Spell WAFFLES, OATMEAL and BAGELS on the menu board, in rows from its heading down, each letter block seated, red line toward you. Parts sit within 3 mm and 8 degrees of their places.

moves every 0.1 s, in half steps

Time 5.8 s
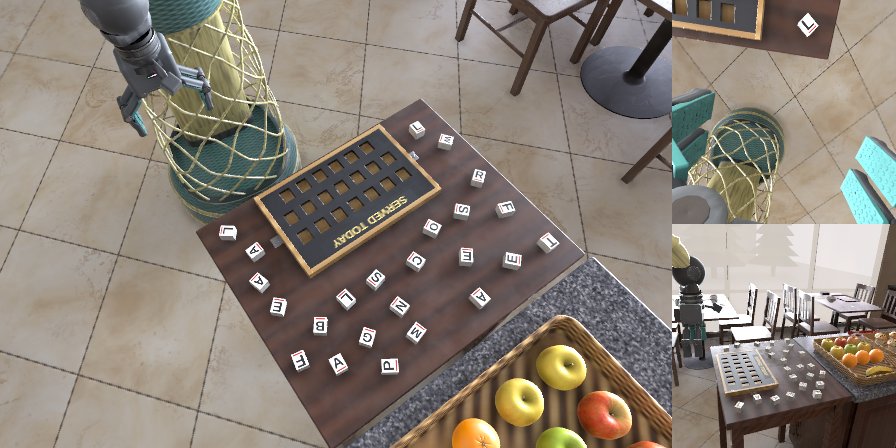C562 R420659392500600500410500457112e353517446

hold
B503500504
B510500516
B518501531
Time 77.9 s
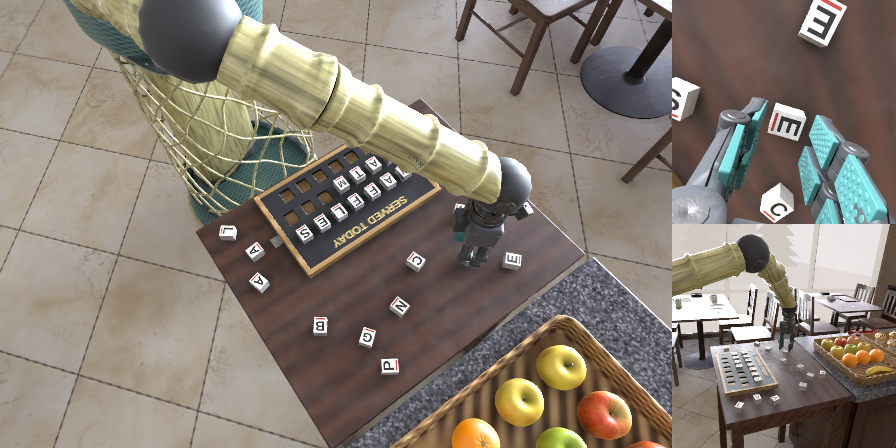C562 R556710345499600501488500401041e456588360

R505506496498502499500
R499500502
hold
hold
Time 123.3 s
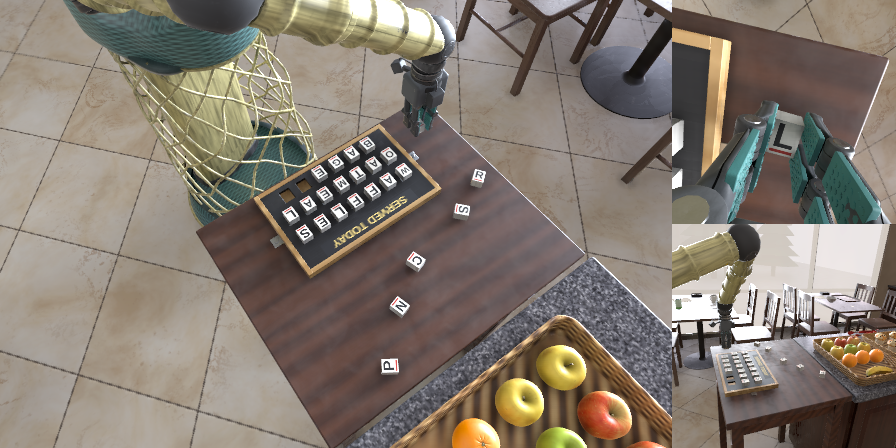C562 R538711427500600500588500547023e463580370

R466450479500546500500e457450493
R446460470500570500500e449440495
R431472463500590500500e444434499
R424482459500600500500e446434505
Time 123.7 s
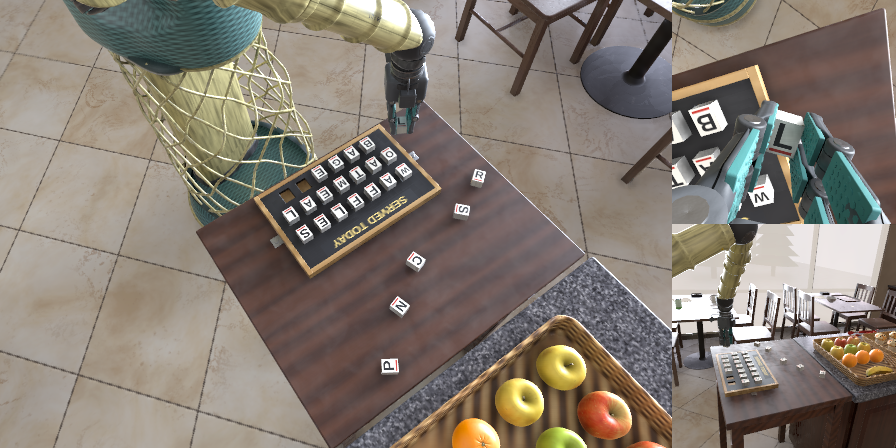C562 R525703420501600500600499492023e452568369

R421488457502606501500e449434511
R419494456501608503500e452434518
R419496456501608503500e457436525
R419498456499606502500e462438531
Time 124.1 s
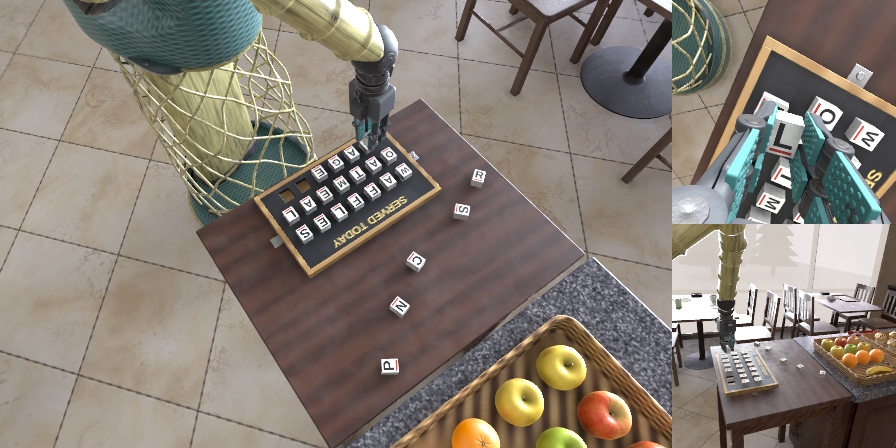C562 R510702411500600501571500429023e441554373

R416498456499608502500e467438539
R418502458499608502500e475440546
R419504456499608502500e483444551
R419504456499606502500
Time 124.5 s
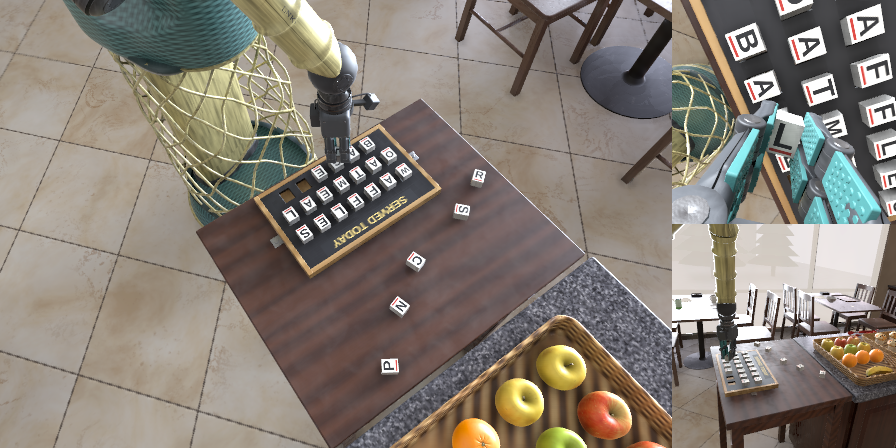C562 R490702400500600500487500401023e435541382

R421506457500606500500
R426510460500598500500
R436512463499586502500
R453516474499564502500
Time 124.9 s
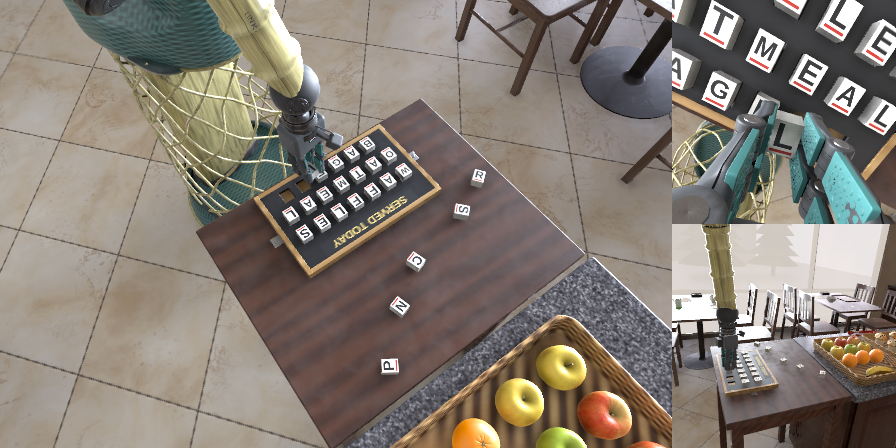C562 R476704393501600500430501428023e436533392

R470520484499542502500
R484526492499522502500
R495528497
R500518500500500500500
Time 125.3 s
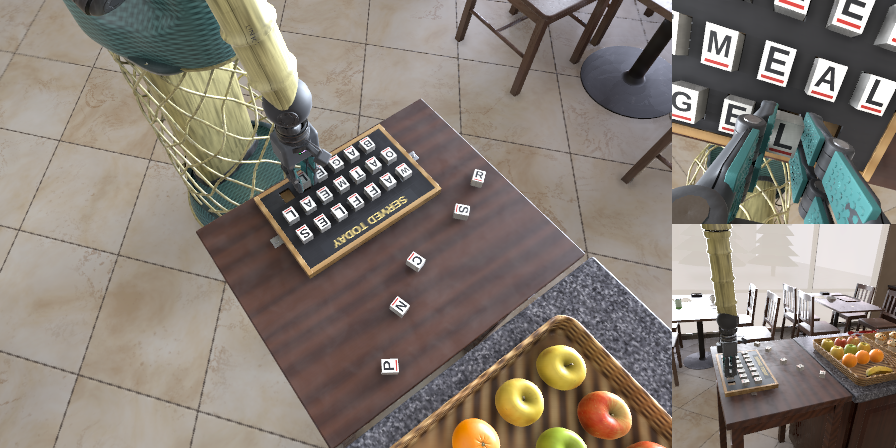C562 R472710390500600500417500444023e442536395

hold
hold
hold
hold
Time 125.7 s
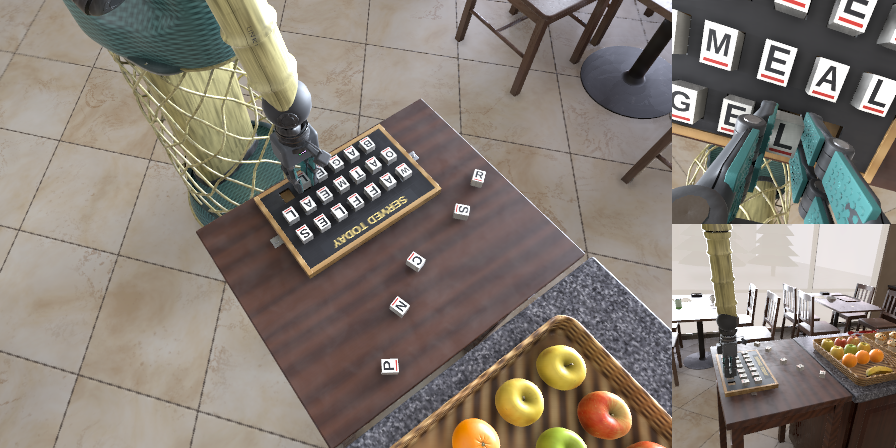C562 R472710390500600500417500444023e443536395

R502500501
R502500501
hold
hold
R501510503
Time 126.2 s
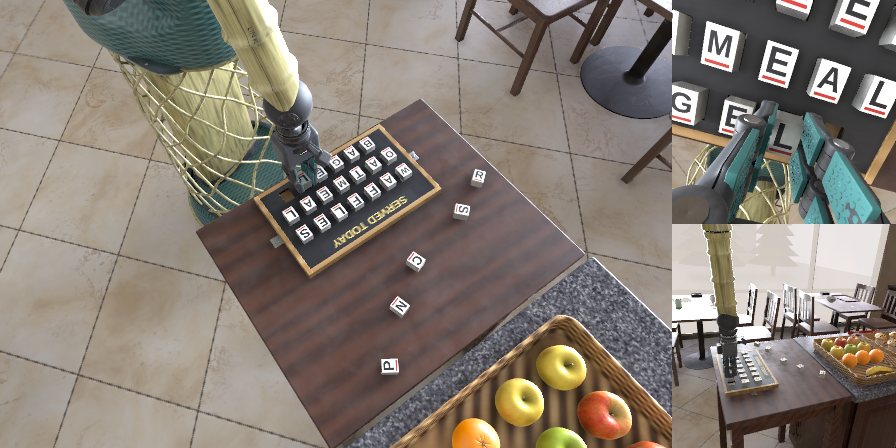C562 R472711390500600500417500444023e443536395

R498520503
R499518502
R500510500500500500510
R500504500500500500506
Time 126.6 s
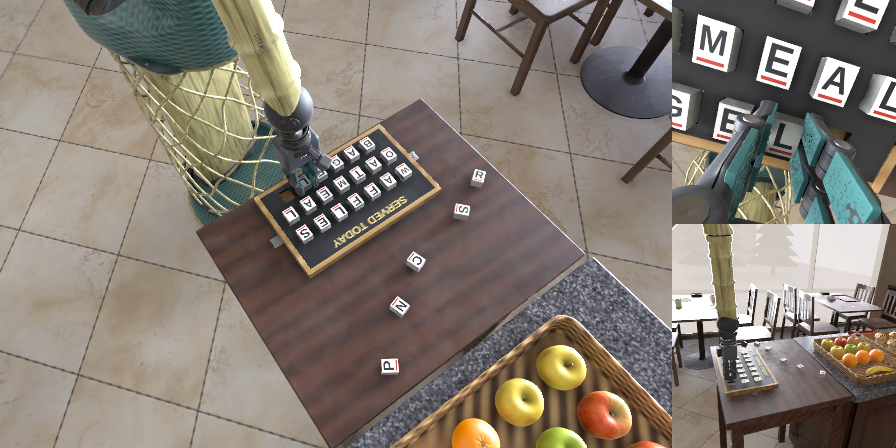C562 R472714390500600500417500444031e447538395

hold
hold
R502496501
R499478502e474484493
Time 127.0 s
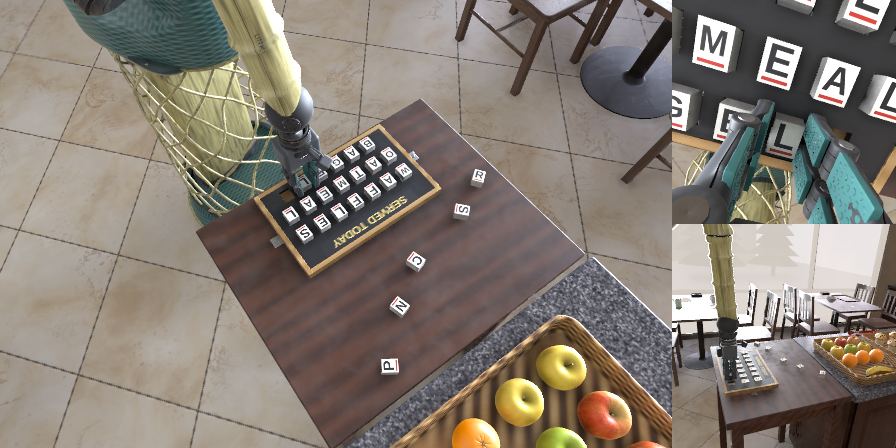C562 R472714390500600500417500444030e447539395

R503462499500496500511
R524464496500480500500
R551476489500462500500
R584484481500440500500
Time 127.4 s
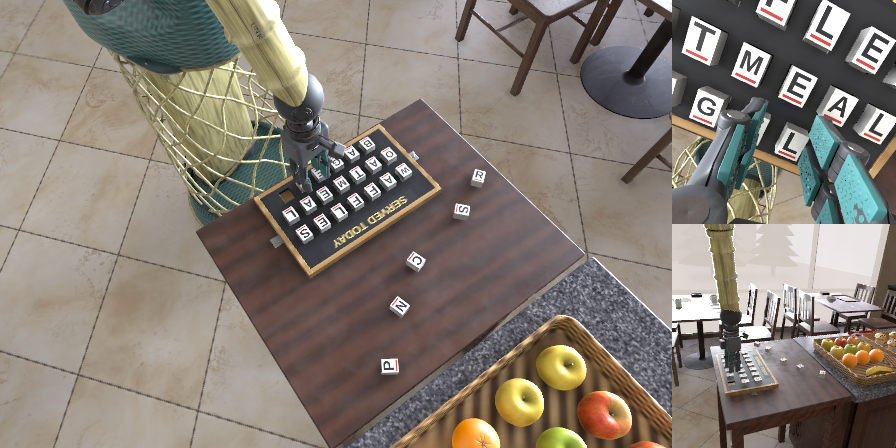C562 R480706389500600500431500428041e438536390

R603486476500422500500
R613488472500414500500e473564409
R617490473500410500500e487576410
R622494473500408500500e503582422
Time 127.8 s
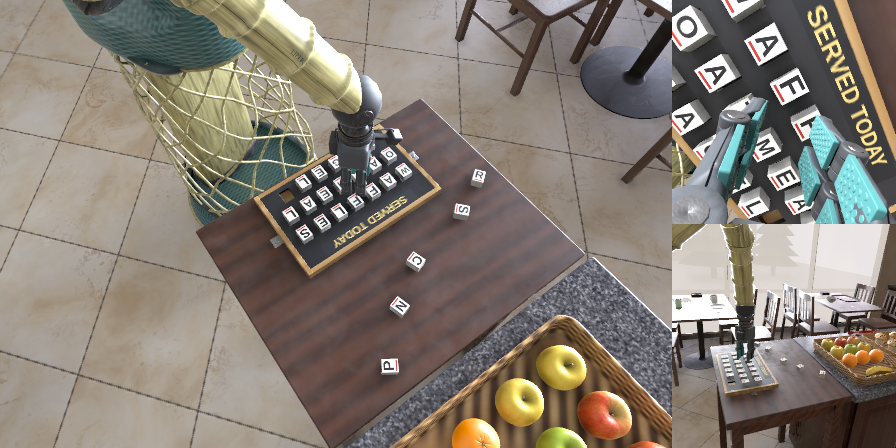C562 R501704384499600500481500402041e433549372

R622498473501408498500e518584439
R620502475501408498500e530586450
R620504475499408497500e540588461
R619508474499408497500e546588470
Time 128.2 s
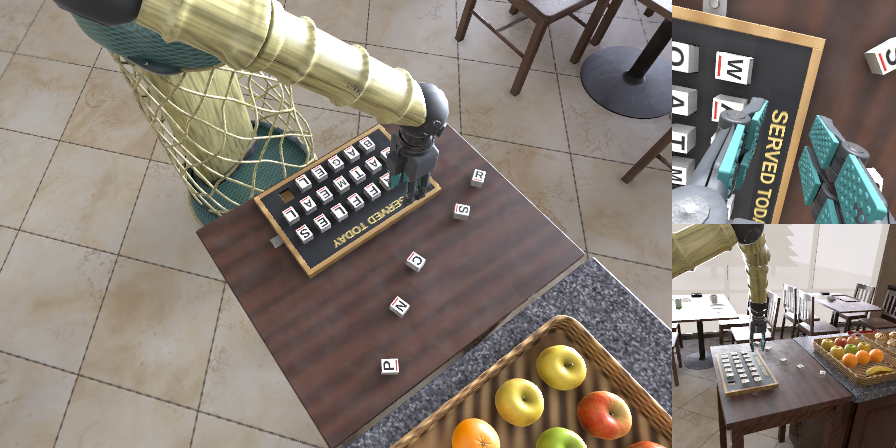C562 R531704377499600500555501417041e439568360

R619512474499408497500e554588481
R612516477499414497500e556582492
R597520482499426497500e554574500
R574526486499444497500e546564502
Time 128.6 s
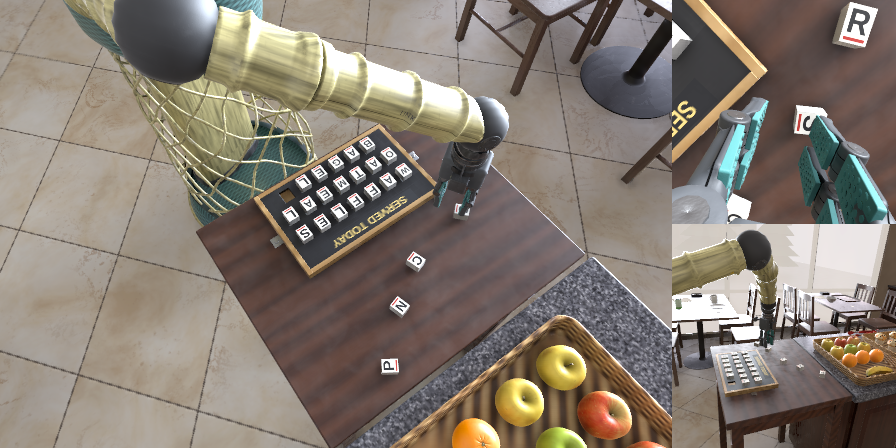C562 R553708372499600501593501463041e450586358

R549530492499462497500e537550504
R524522498499482497500e517524503
Re506508501
hold
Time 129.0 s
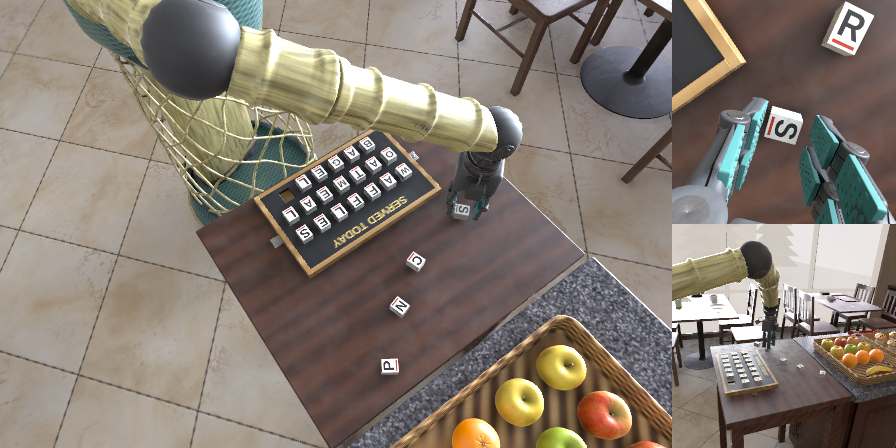C562 R558711371500600501597501474041e455593358

R501498503498500499500
R502502501
R499514502
R497524501500498500500
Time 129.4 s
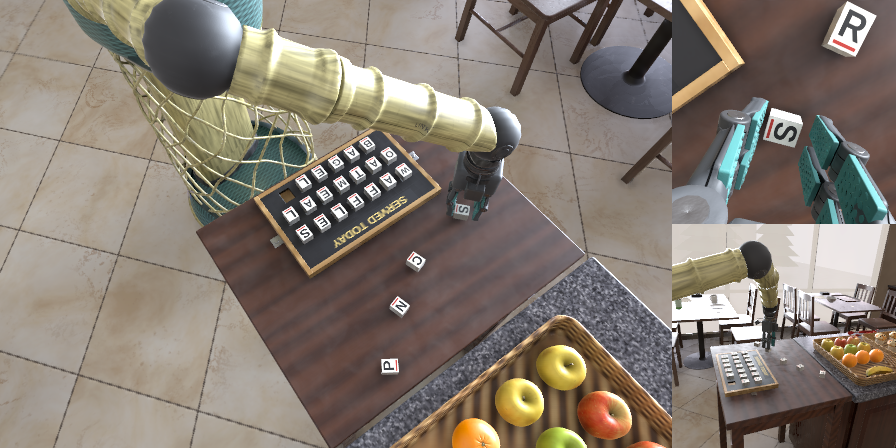C562 R558713371500600500597500474041e456593358

R499524502
R500516500500500500482
R499508502
hold
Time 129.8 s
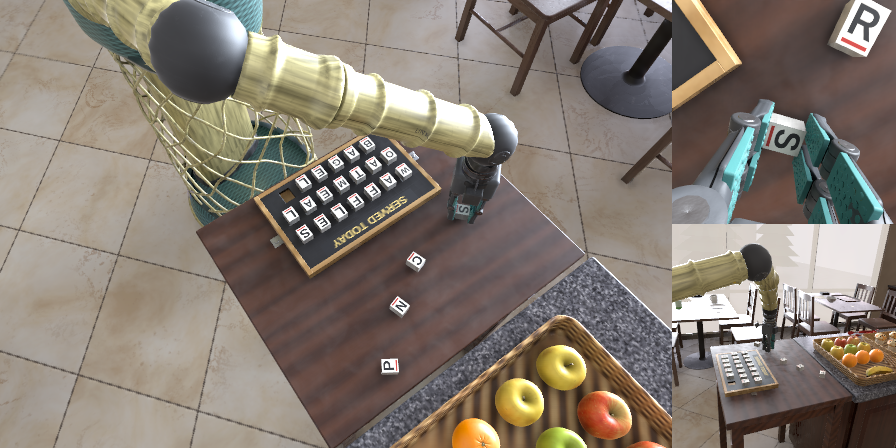C562 R558716371500600500597500475030e456595358

hold
R502498501
R502480501500500500491
R496460502
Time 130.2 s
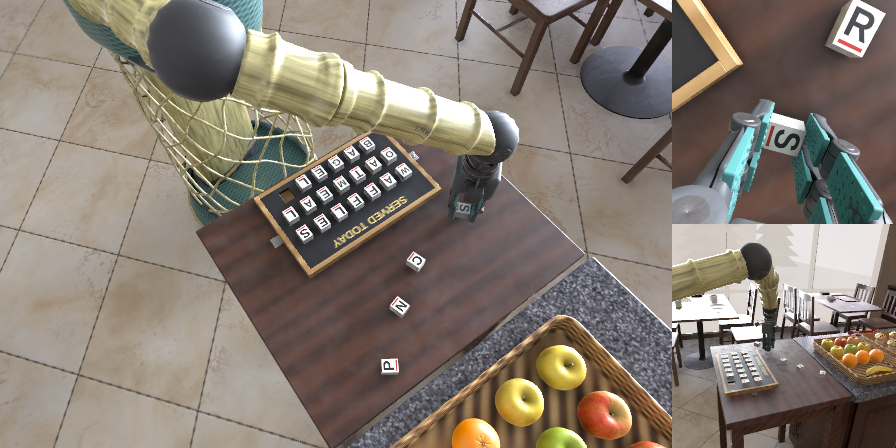C562 R558714371500600500597500475029e456594358

R475448503500506500500e468464490
R449448507500512500500
R421458511500516500500
R403468514502520501500
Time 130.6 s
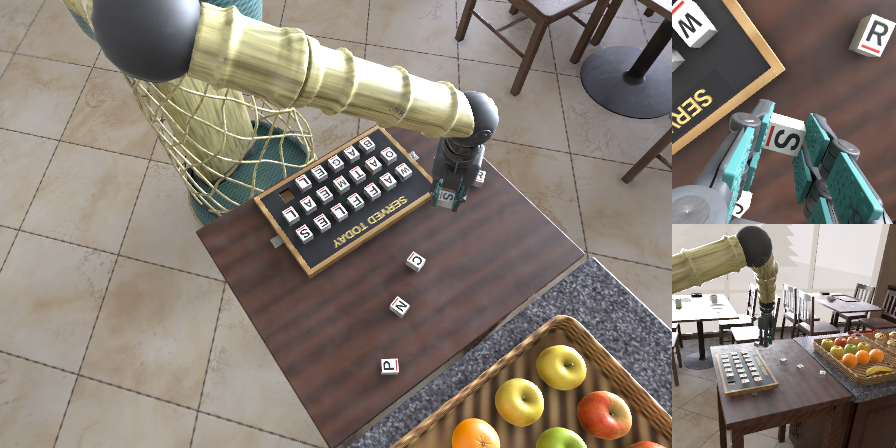C562 R548705372501600499595499468029e447583356

R392478516502524501500e423446481
R386488518501526503500e422452483
R383494516501526503500e424454487
R386496515501524503500e426456490
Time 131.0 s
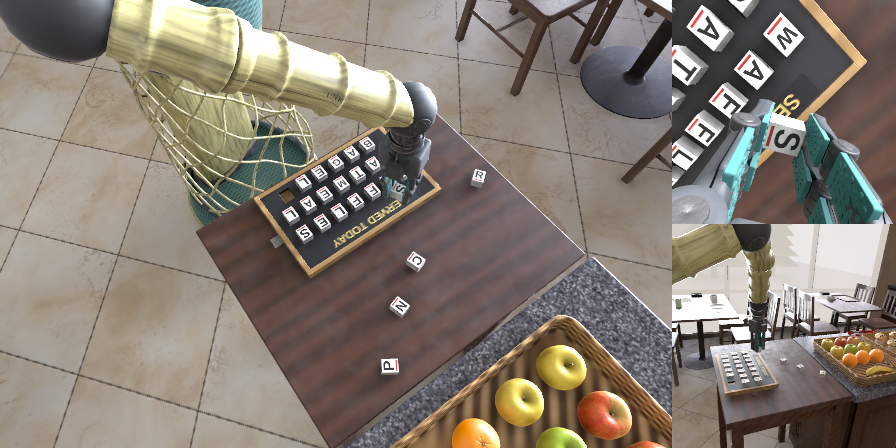C562 R524701376501600500587499451029e430572353

R385496517501524503500e425458492
R385500517501526503500e426462495
R385502517502526501500e427464498
R385506517501526503500e428468499
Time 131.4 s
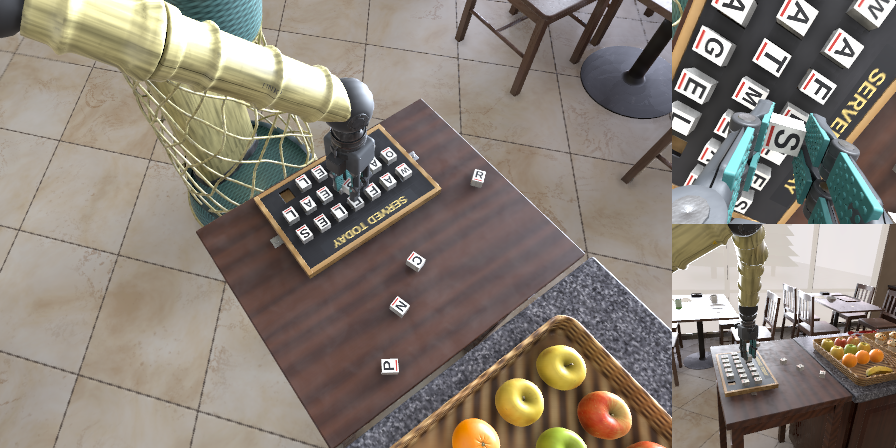C562 R496701380501600500575499433029e413563351

R383508516499526502500e430474500
R385510517499524502500
R395512516501522503500
R407516514501520503500e449486499
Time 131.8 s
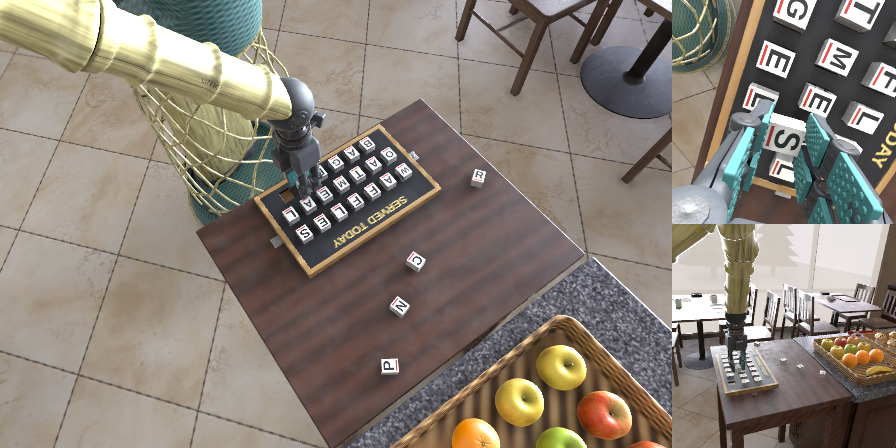C562 R472704383501600500562500421029e399557352

R431518510501516503500
R452522506499512502500
R479526504
R496528502
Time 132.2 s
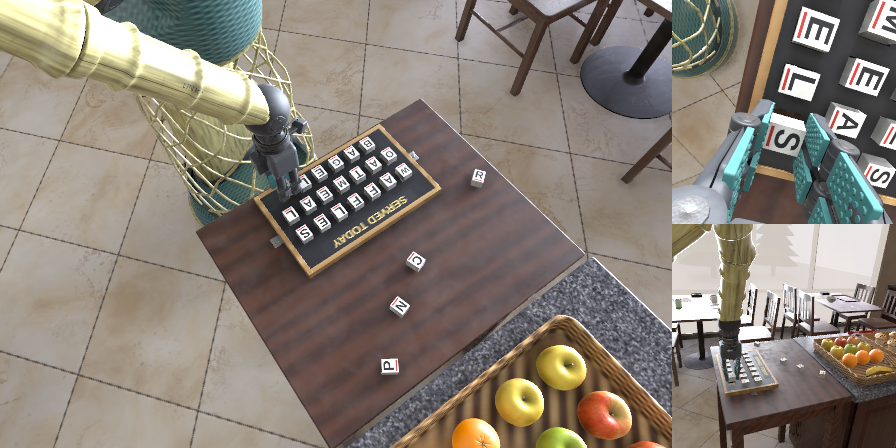C562 R463708384500600500556500417029e395557351

R500518500
hold
hold
hold
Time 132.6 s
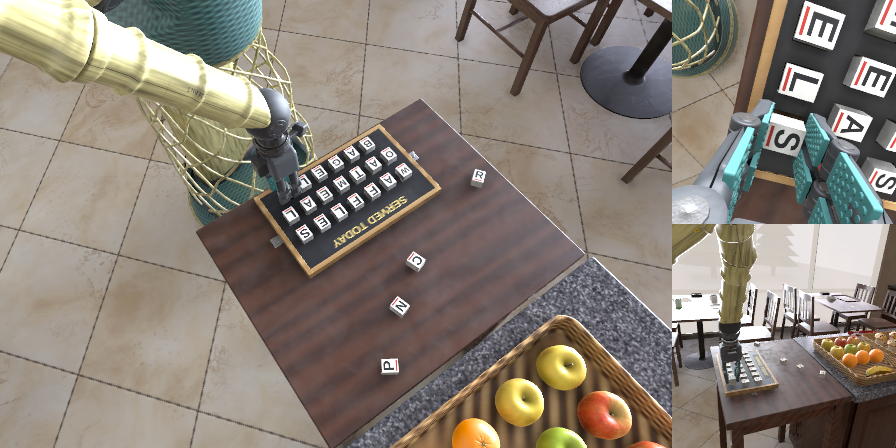C562 R463710384500600500556500417029e397558351

R502508501
R501516503e508514491
R501516503e505514491
R500510500501500498511e505508496
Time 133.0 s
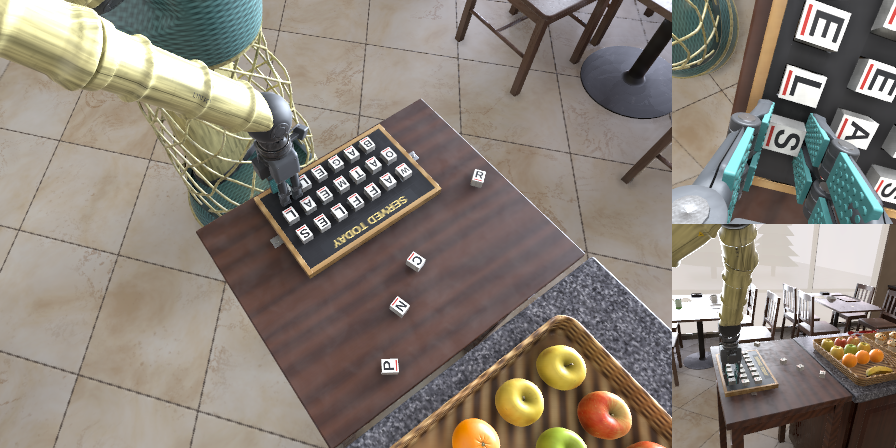C562 R463713384500600500556500417030e399560350

R500504500e503502499
Re502500501
hold
R500496500
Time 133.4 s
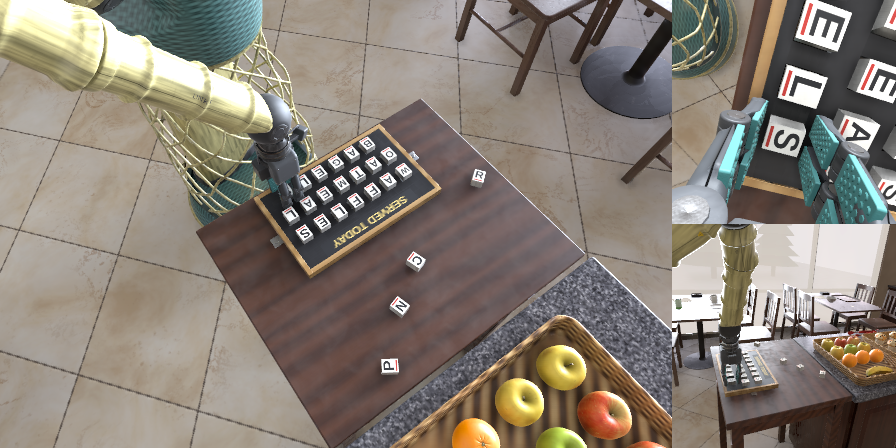C562 R463713384500600500556500417041e399560350

R499480502
R497460501e467480508
R488448493e444478508
R477440484500500500529e421478511
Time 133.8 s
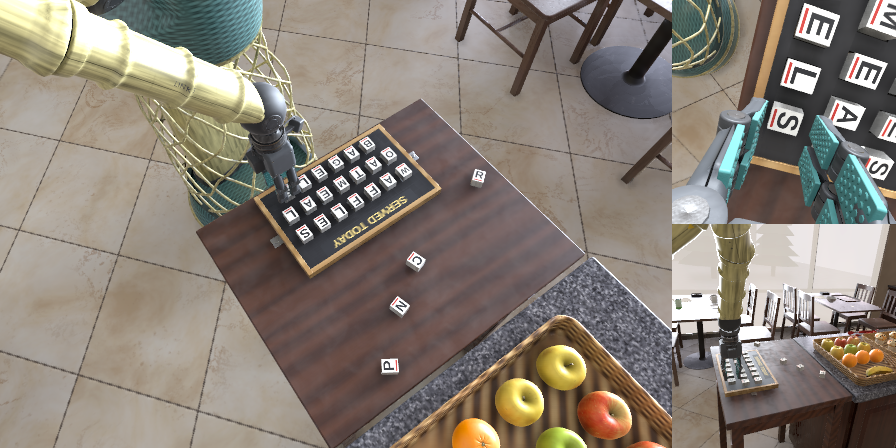C562 R461705383501600500556499417041e392556351

R462426474e390476515
R454412468e368478521
R450408467e366484524
R453416469e377492526
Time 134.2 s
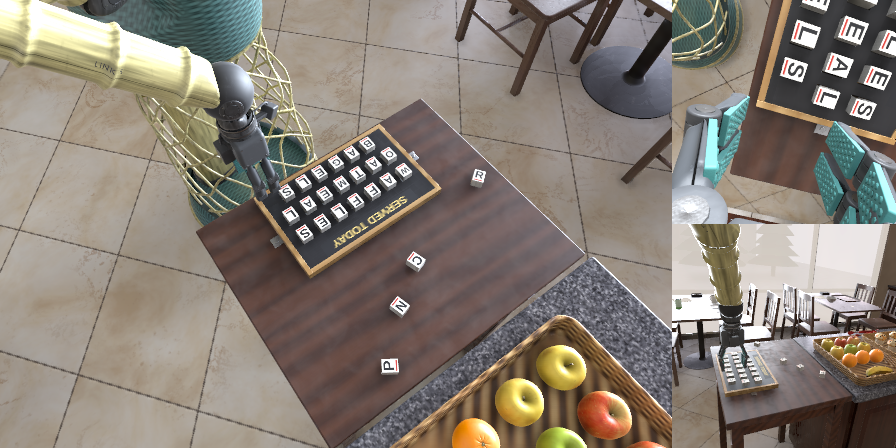C562 R451686376501600500556499417070e364552355

R465436477e409498522
R477458484e445500518
R489478491
R495492497
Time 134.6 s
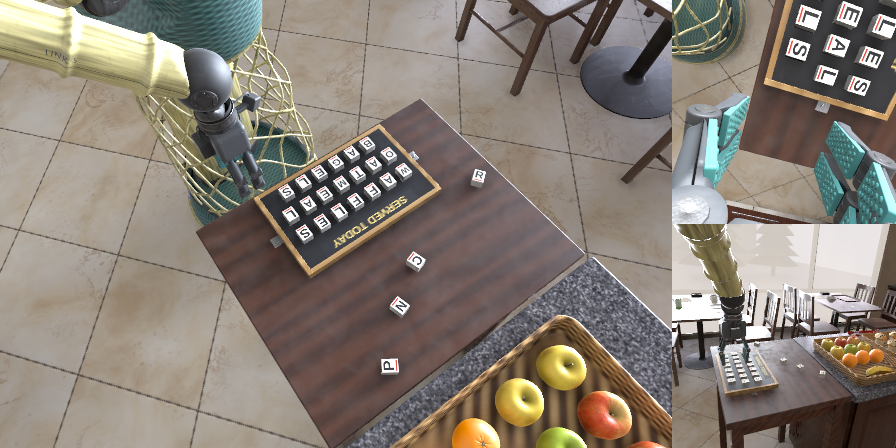C562 R447679373501600500556499417070e349552359

hold
hold
R502500501
hold
hold
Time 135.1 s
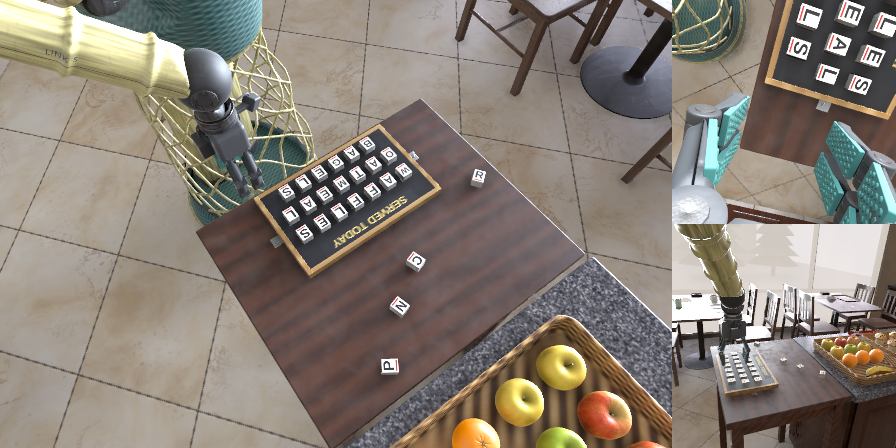C562 R447679373501600500556500417070e349552359

hold
hold
hold
hold
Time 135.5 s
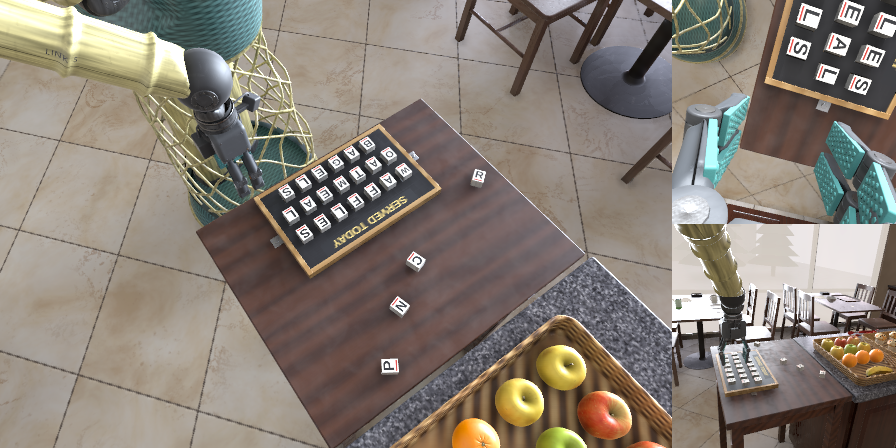C562 R447679373501600500556500417070e349552359

hold
hold
hold
hold
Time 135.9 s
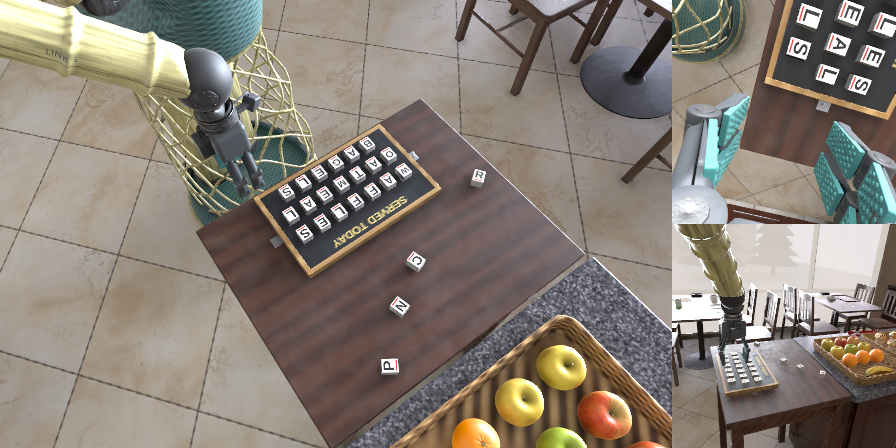C562 R447679373501600500556500417070e349552359

done
